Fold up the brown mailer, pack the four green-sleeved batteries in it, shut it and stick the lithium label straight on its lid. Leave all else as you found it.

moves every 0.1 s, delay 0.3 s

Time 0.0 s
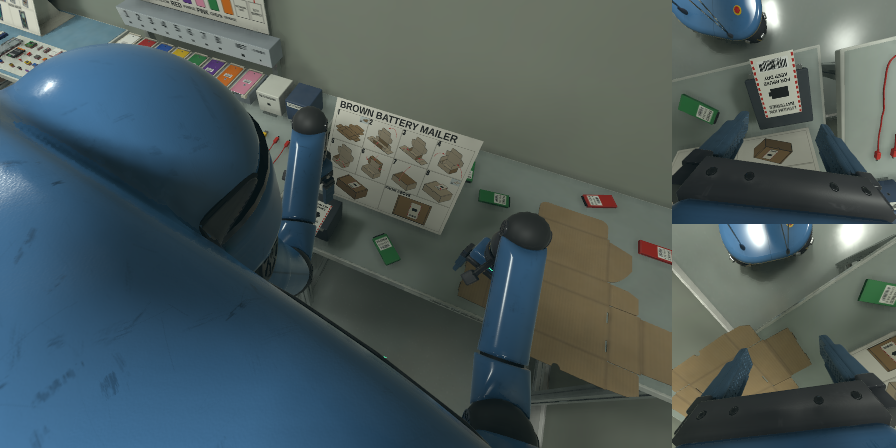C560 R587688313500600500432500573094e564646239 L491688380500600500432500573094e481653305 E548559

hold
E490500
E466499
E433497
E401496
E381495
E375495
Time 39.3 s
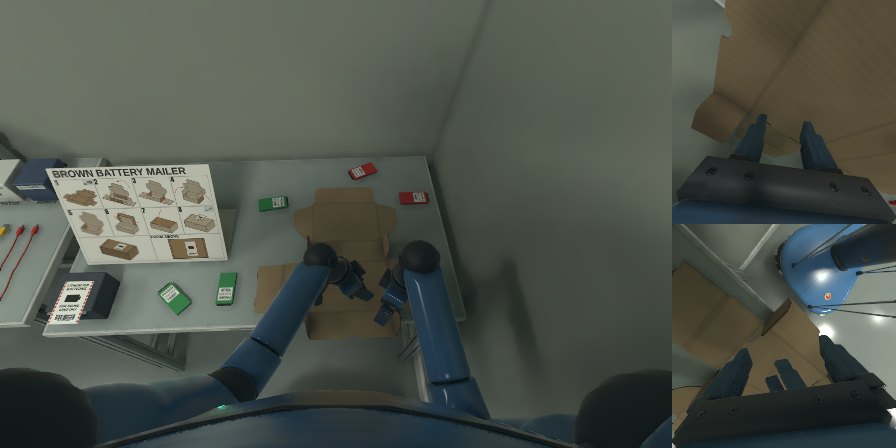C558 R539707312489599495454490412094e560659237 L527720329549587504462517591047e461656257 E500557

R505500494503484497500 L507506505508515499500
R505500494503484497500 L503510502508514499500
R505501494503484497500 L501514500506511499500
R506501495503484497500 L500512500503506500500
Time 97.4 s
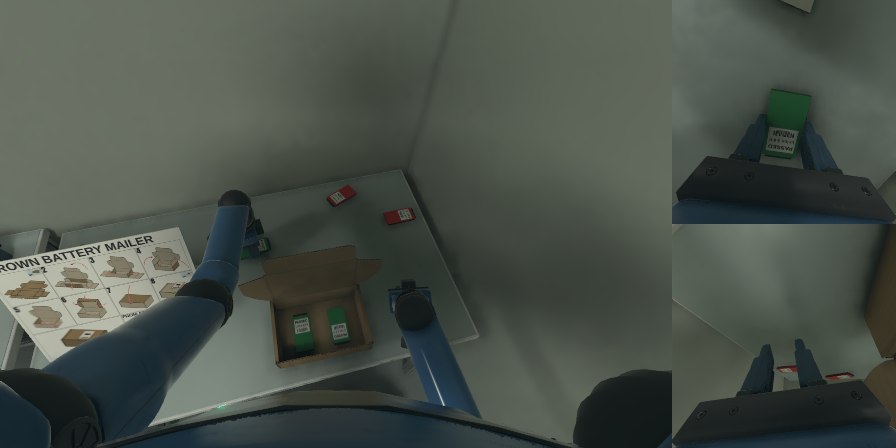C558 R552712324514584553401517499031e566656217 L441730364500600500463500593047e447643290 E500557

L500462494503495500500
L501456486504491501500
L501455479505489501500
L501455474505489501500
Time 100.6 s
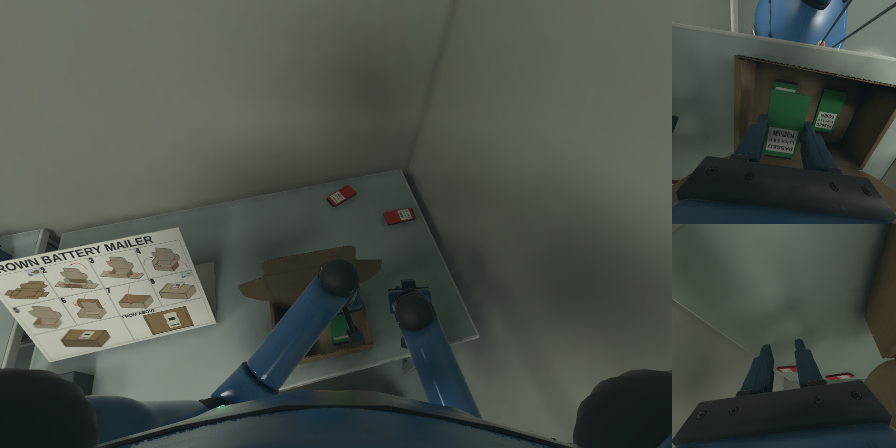C558 R552712324514584553401517499031e566656216 L506707305500600500402500480047e456659244 E500557

L501503501
L501517501
L500533501
L500539501
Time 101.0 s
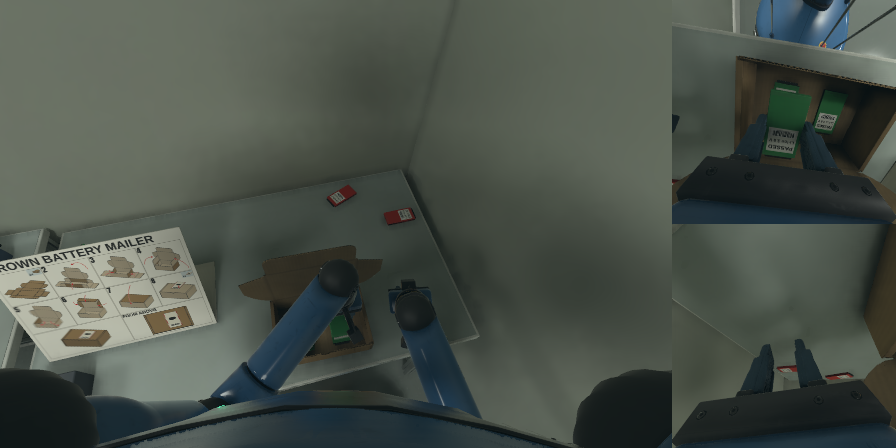C558 R552712324514584553401517499031e566656217 L507707305500600500402500480047e456659244 E500557

L500537500
L500526500
L500514500500500500517
L500505500
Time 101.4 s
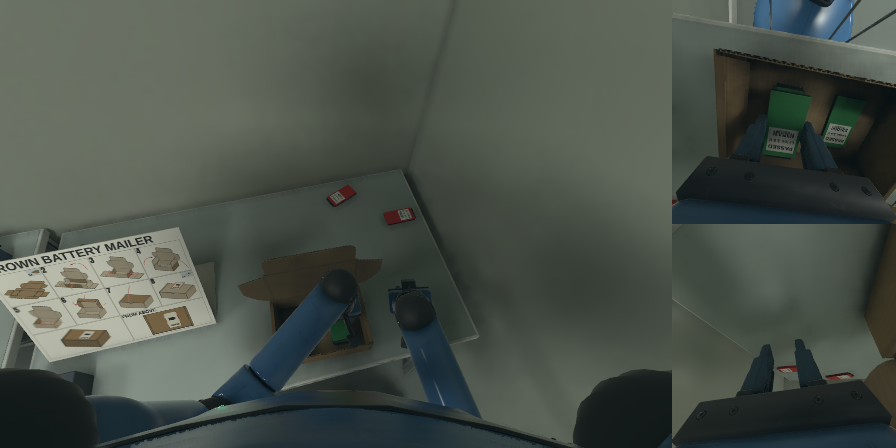C558 R552712324514584553401517499031e566656216 L507723305500600500402500480047e456659244 E500557

L500501500
hold
hold
hold
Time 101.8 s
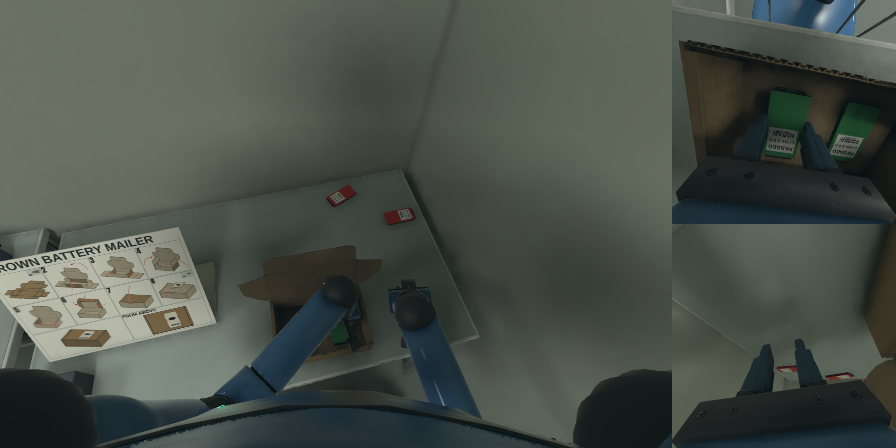C558 R552712324514584553401517499031e566656216 L507727305500600500402500480047e456659244 E500557

hold
hold
R500496501500496499500 L497481500501497499504
R499493502499491499500 L493461500501493499500
R499493502499490498500 L485456498502489499500
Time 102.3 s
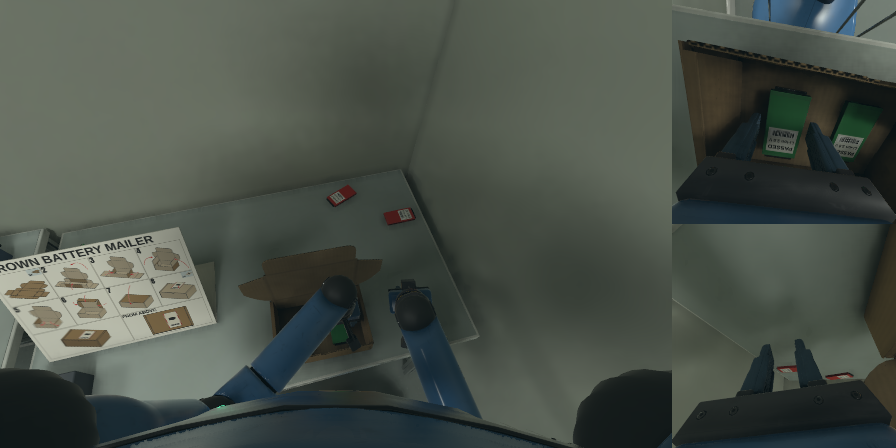C558 R552712324514584553401517499031e566656216 L507727305500600500402500480064e456659244 E500557

R499492502499490498500 L478457497503485500500
R498492502499490498500 L470461495502482500500
R499492503499490498500 L464465495502482499500
R499492503499490499500 L460470495503483500500
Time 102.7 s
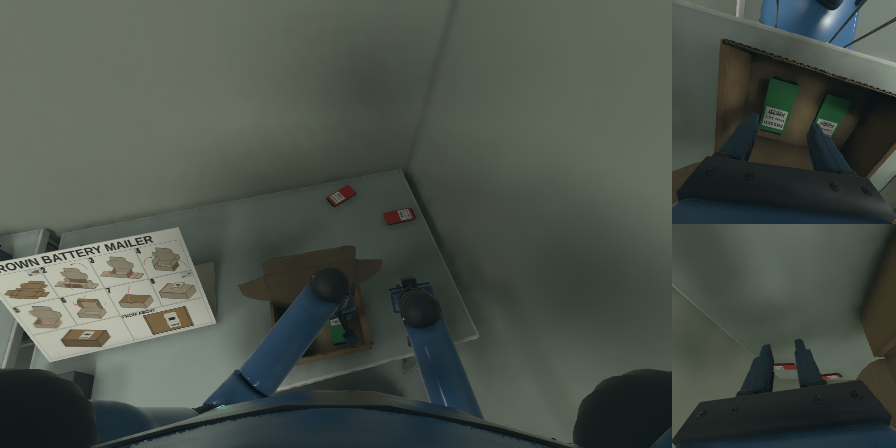C558 R551709325508584553403519485031e565656216 L500709305501600504407502464068e452659239 E500557

R499493502499490499500 L457474494503484501500
R499493502499490498500 L454478493502484500500
R500492502499490498500 L453480492502484500500
R500493502499489498500 L452481492503483501500
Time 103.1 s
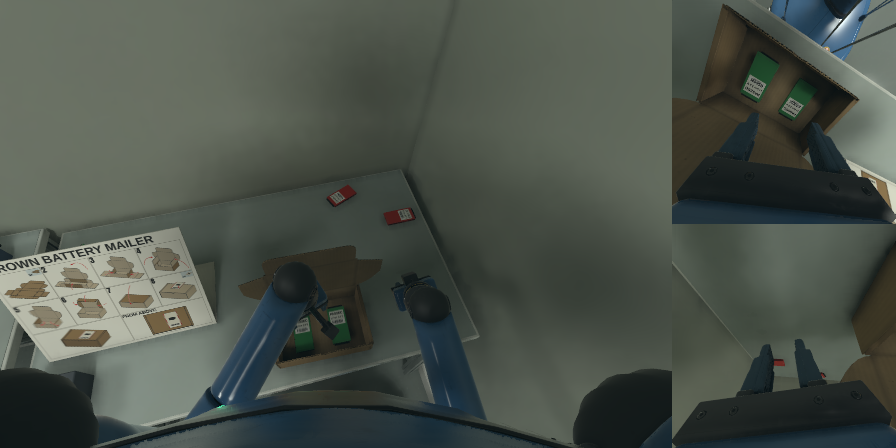C558 R551706326501585553407521469031e563656216 L483695302501600508419505441068e447658230 E500557

R500493502499490498500 L452482494504483501500
R499493502499490499500 L453483495504483502500
R500493502500490499500 L454483497504483502500
R500493502500490498500 L455484500504482501500
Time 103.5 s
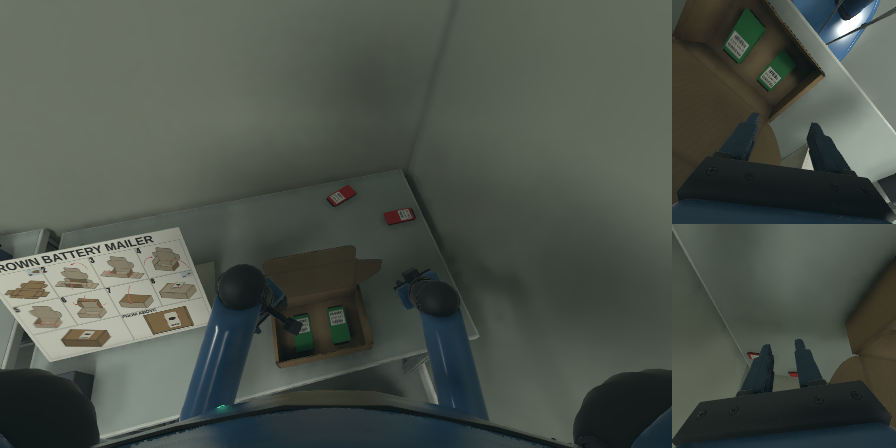C558 R551703327496586551414523454031e562656218 L462686299499599512437509423068e447656219 E500557

R500493501499490498500 L456485503505482501500
R499493502499490499500 L457485507506483502500
R500493502499490499500 L457486510506483502500
R500493501499490498500 L455487513505483501500
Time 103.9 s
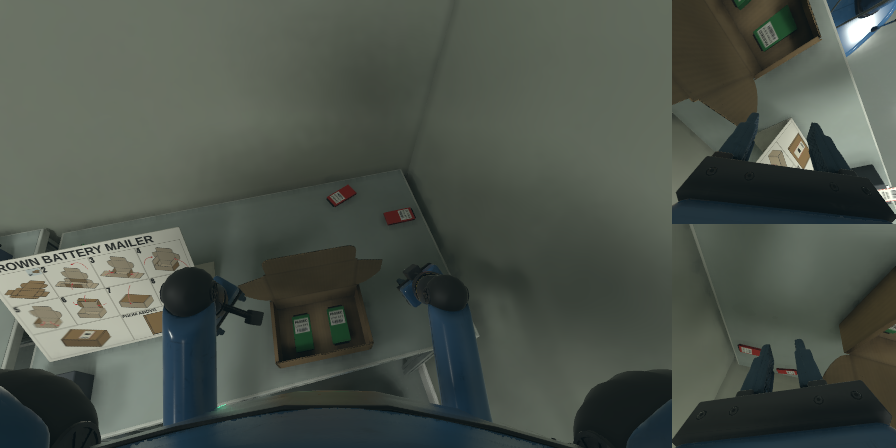C558 R550699328489586549423524441031e560657219 L442679299494598518459515410068e454656216 E500557

R500493501500490498500 L453487516506483501500
R500494502500490499500 L452488518506483501500
R500494502499490499500 L451489518506484500500
R500493501499490499500 L451489517505485500500
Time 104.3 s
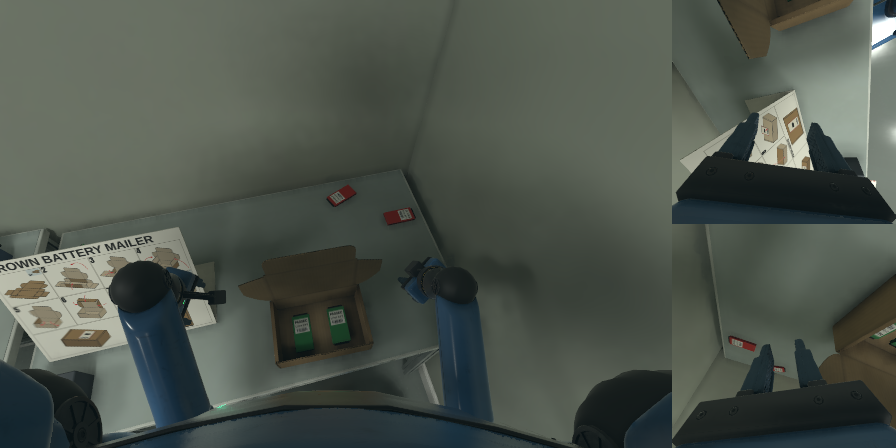C558 R550696328484587547434526430031e559657222 L423673304488596525483523404068e457658226 E500557

R500493501500490499500 L451489516505486499500
R500493501500490499500 L450489516505486499500
R500493501499489499500 L450490515504486499500
R501494501499490498500 L451489515504487498500
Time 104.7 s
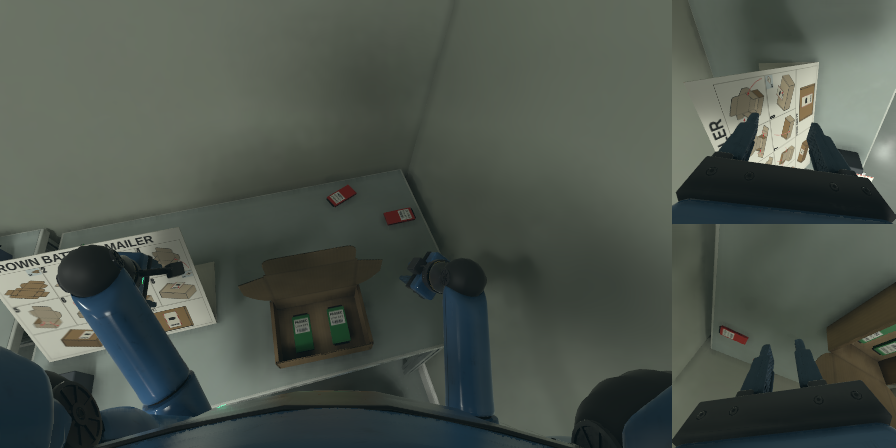C558 R551693329478588543446526420031e558658225 L402668311483594529506531405068e450659241 E500557

R501494501500490498500 L452489515504488497500
R501493500500490499500 L451489515503488497500
R501493500499490499500 L452488514502488497500
R501494501499490499500 L453487514501488496500
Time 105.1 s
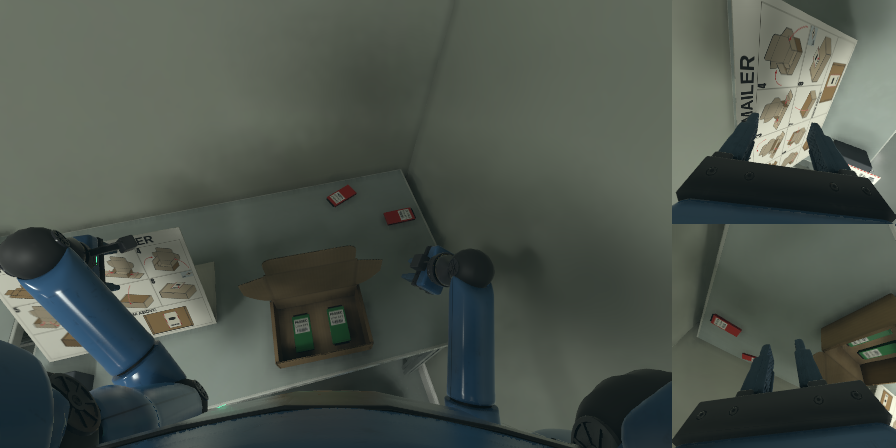C558 R551691329474588539461527412031e558658230 L380664318481593531526536410068e437656254 E500557

R501494501500490499500 L453487515501488495500
R501493501500490499500 L454487515500489495500
R501494500500489499500 L454486515500489494500
R501494500500489499500 L454485514499488493500
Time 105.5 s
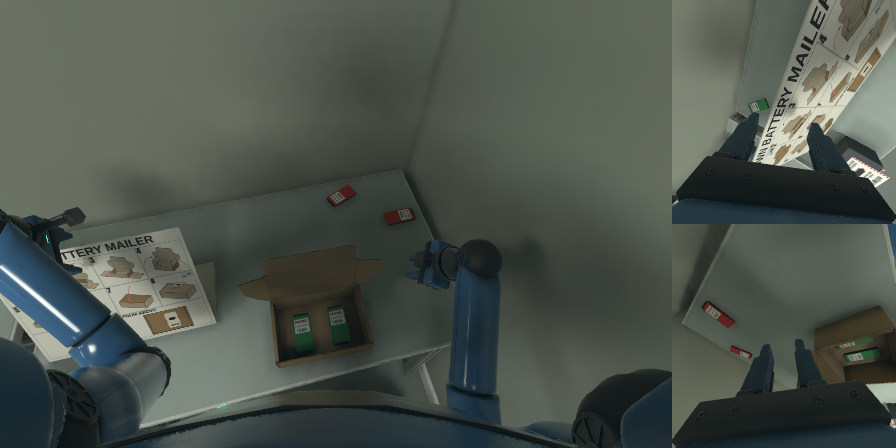C558 R551688330469589534475527407031e559659234 L358659325482594530544535417068e420649265 E500557

R501493500499490499500 L455484513498488493500
R501493500499490499500 L456481511497488492500
R502494501500491499500 L460480508497488492500
R501497500500494499500 L476487505499493496500
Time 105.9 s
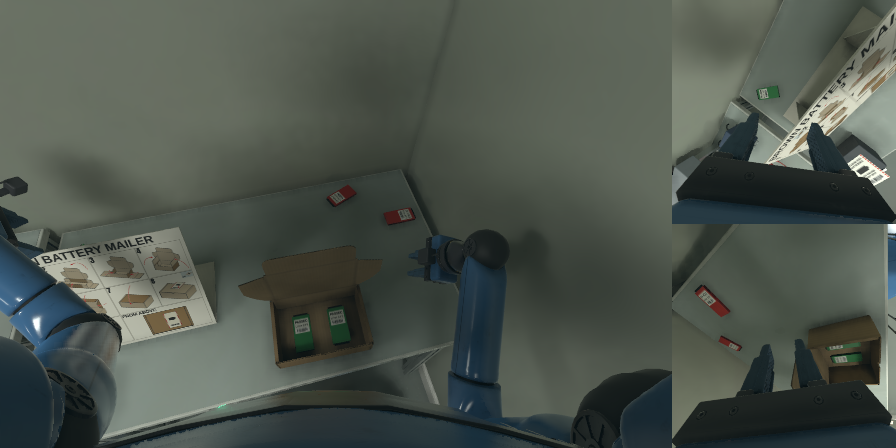C558 R552685330465590528491526404031e559659239 L338652331487596525562527426068e402635275 E500557

L493495501500498499500
hold
hold
hold
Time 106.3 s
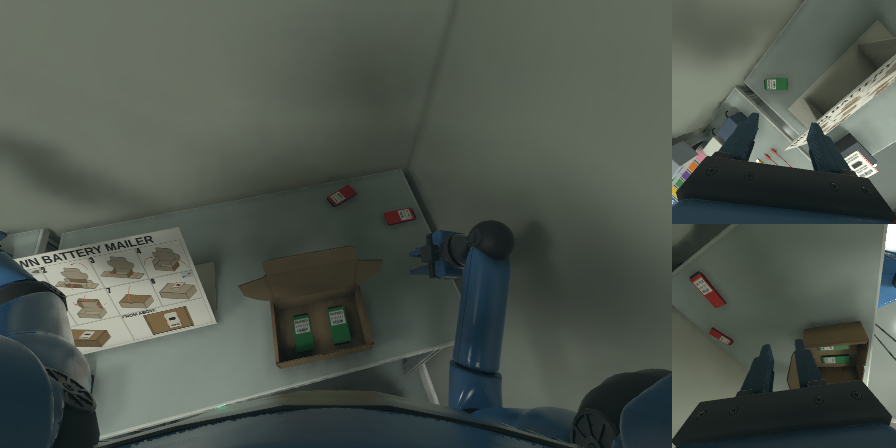C558 R552683330464590524501526403031e560659242 L327647333493597521571520433068e392623279 E500557

hold
hold
R500499499
R500499499
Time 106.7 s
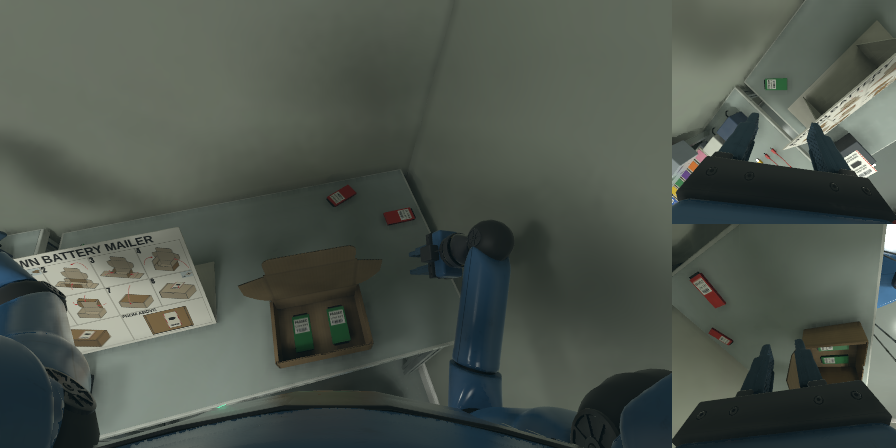C558 R552683330464590524501526404031e560659242 L327647333492597521571520433068e391623280 E500557

hold
hold
hold
hold
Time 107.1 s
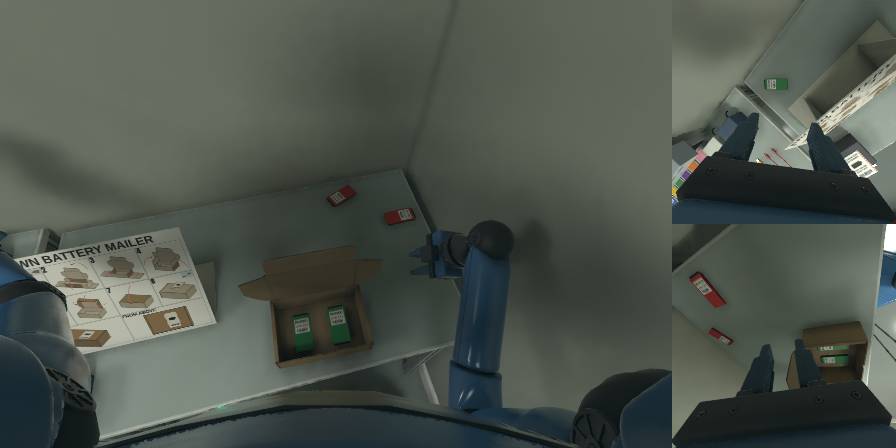C558 R552683330464590524501526403031e560659242 L327647333492597521571520433068e392623279 E500557

B499501499
B497503497
B495505495
B493506494
B491507493
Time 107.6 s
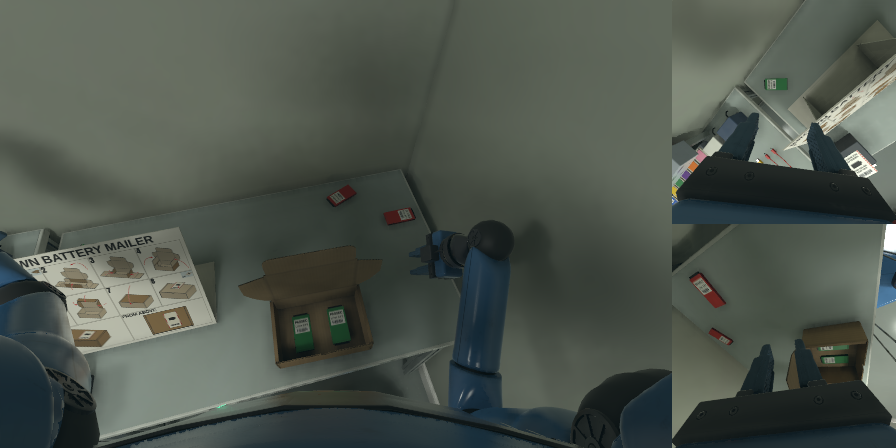C558 R552683330464590524501526403031e560659242 L327647333492597521571520433068e392623279 E500557

B489508492
B488510490
B487511488
B485512487
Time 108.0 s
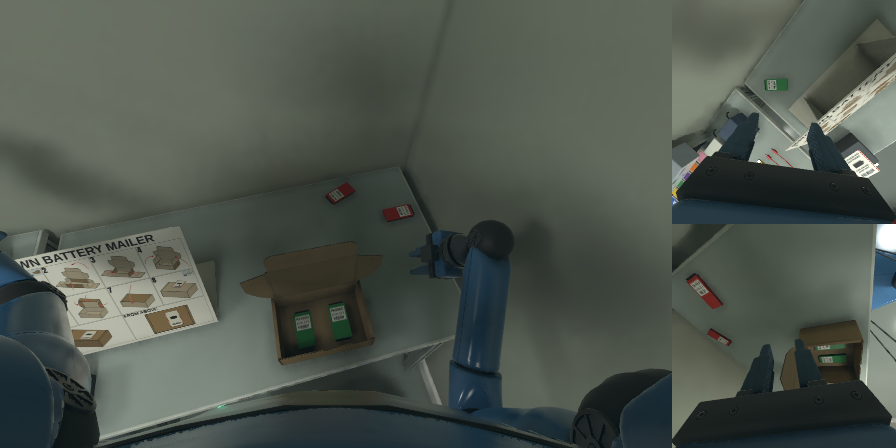C558 R552683330464590524501526403031e560659242 L327647333492597521571520433068e392623279 E500557

B483514486
B482516484
B481517483
B479518482
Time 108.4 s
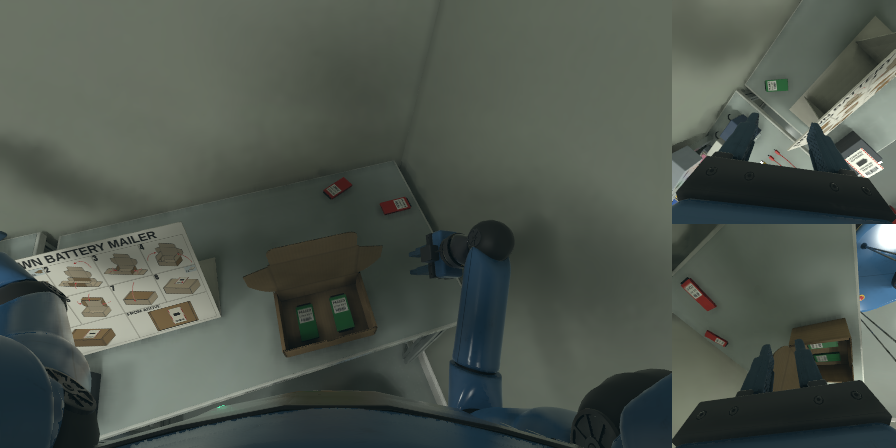C558 R552683330464590524501526403031e559659240 L327647333492597521571520433068e391623279 E500557

B477519481
B476520480
B475521478
B474522477
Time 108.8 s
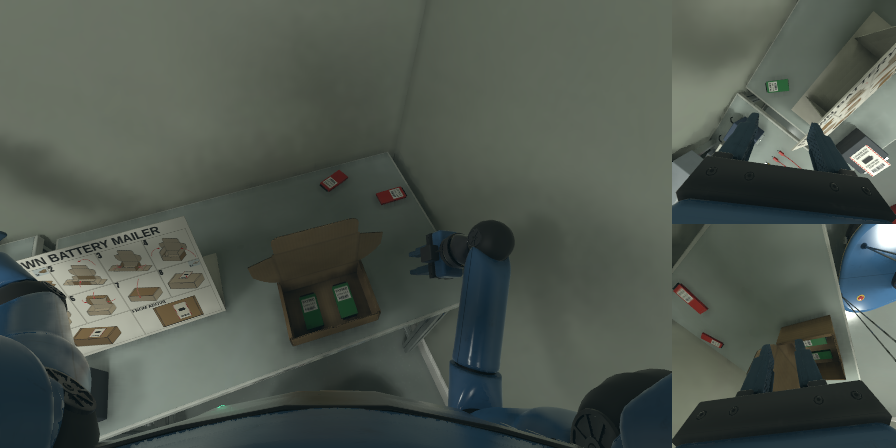C558 R552683330464590524501526403031e560659242 L327647333492597521571520433068e392623279 E500557

B473524476
L499500500 B471525475
B470526474
B469527473
